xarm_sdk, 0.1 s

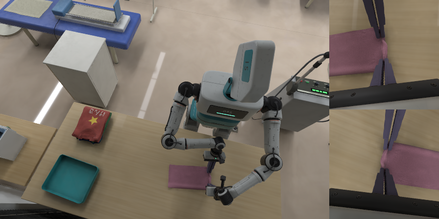R 395 16 798, 48 2 -88, 16 -99 6, 4. L 488 30 797, -28 -11 -96, -16 99 -6, 5. Base. Camera 664 -266 2100, -45 -7 -89, -20 98 2
right.set_servo_cartesian([394.6, 15.6, 798.3, 176.0, -28.2, 11.0])
right.set_gripper_position(26)
left.set_servo_cartesian([488.4, 29.6, 796.8, -176.3, -16.8, -172.0])
left.set_gripper_position(33)
base.move(0.0, 0.0, 0.0)

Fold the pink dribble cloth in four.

right.set_servo_cartesian([394.9, 11.3, 796.2, 176.0, -28.0, 10.7])
right.set_gripper_position(25)
left.set_servo_cartesian([488.9, 27.5, 793.6, -176.4, -16.8, -171.9])
left.set_gripper_position(31)
